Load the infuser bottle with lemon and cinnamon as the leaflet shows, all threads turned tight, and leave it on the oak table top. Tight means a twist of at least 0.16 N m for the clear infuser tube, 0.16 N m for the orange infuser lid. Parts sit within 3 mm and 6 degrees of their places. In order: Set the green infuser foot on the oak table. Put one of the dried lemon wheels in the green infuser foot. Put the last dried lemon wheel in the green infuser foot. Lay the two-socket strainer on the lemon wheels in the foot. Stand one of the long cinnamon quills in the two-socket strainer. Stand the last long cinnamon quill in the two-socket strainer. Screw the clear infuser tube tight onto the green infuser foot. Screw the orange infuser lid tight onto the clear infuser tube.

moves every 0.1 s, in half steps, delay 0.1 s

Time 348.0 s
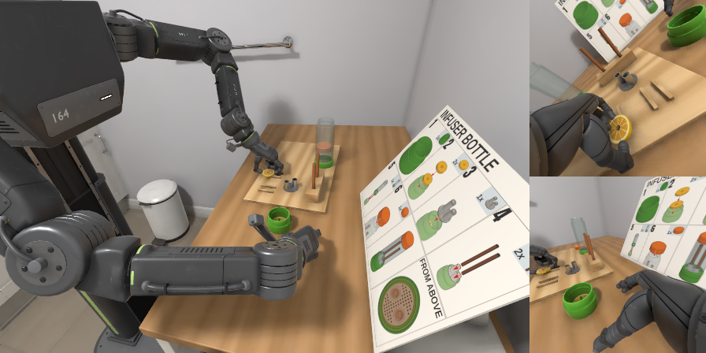C533 R501605347471570566592500540081t513492604i520586605m505586605r492534555l482533550e420559307 L490610424500600500403500524024t513486590i513435592m505463562r491466556l482467550e451519486

Lt500496499i501505498m500500497r500500497l500500498
L499496499
L499492499t501494499i501505499l501500498
L499484499m500500497r500500498l501500498
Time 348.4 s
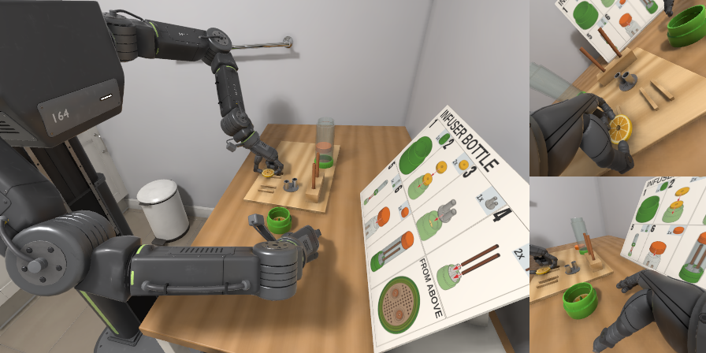C533 R501605347471570566592500540081t513492604i520586605m505586605r492534555l482533550e420559307 L490610423500600500403500524023t513486590i514436591m505463559r491467553l482467548e451519486

L497478500r500500498
L499468499m500500497r500500498l500500498
L498454496e498476509
L502444480t500495499m500500498r500500498l500500498e507470501
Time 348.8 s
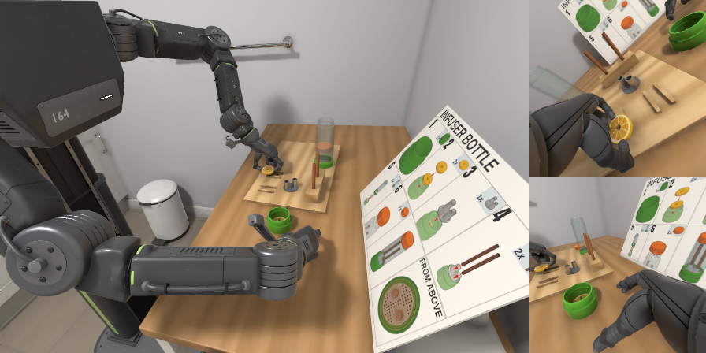C533 R501605347471570566592500540081t513492604i520586605m505586605r492534555l482533550e420559307 L490606424500600500403500524023t514485590i514436591m505463556r492467551l482467546e450518487

L503436452
L507442420m500500498r500499498l500499498
L508456392500502500500
L510470375
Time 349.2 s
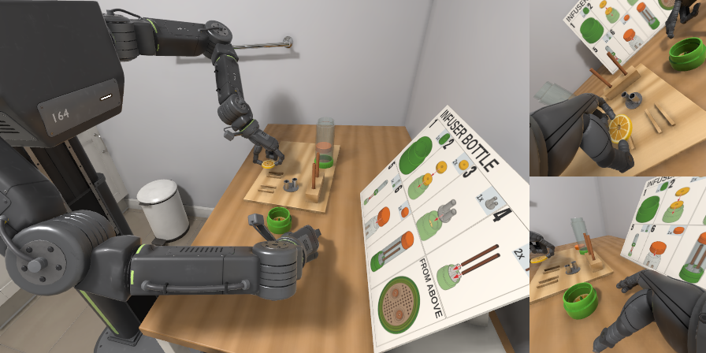C533 R501605347471570566592500540081t513492604i520586605m505586605r492534555l482533550e420559307 L491597416500600500403500523023t514485590i514436591m505463554r492466549l482466544e453514486

L510480366m500499499r500499499l500499499e573510394
L509484364500502500500e569512384
L509486364501504499500e561510380
L511488365e551512380
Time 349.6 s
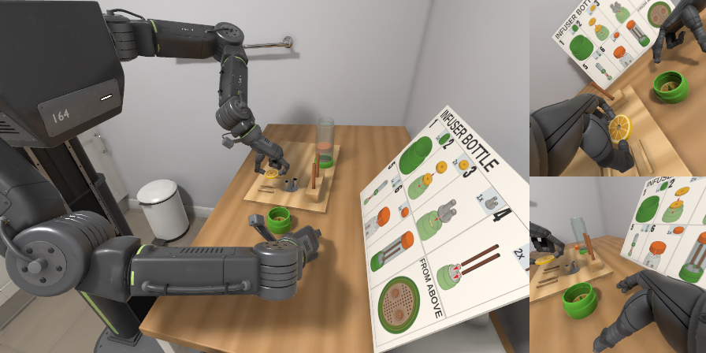C533 R501605347471570566592500540081t513492604i520586605m505586605r492534555l482533550e420559307 L493594395499600500403499525023t514485590i514436591m505462553r492465548l482465543e464515471

L511490365r500499499e543512377
L510502378499502499500e531518385
L508518395e518526398
L504532423e508530422
